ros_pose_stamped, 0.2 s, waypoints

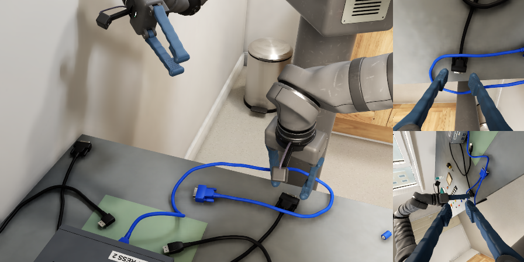R 430 167 238, -33 82 -47, 18 -44 -88, 30. L 244 388 62, -17 -15 -98, 68 -74 -1, 45. Camera 561 919 664, -17 -76 -62, -98 22 0
right_pose: {position: {x: 0.4300, y: 0.1672, z: 0.2383}, orientation: {x: -0.843, y: -0.164, z: 0.098, w: 0.503}}
right_gripper: {position: 0.0300}
left_pose: {position: {x: 0.2437, y: 0.3883, z: 0.0619}, orientation: {x: 0.926, y: 0.361, z: -0.105, w: 0.038}}
left_gripper: {position: 0.0450}

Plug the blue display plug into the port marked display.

right_pose: {position: {x: 0.4300, y: 0.1673, z: 0.2383}, orientation: {x: -0.843, y: -0.163, z: 0.098, w: 0.504}}
left_pose: {position: {x: 0.2580, y: 0.4016, z: 0.1019}, orientation: {x: 0.926, y: 0.361, z: -0.107, w: 0.042}}
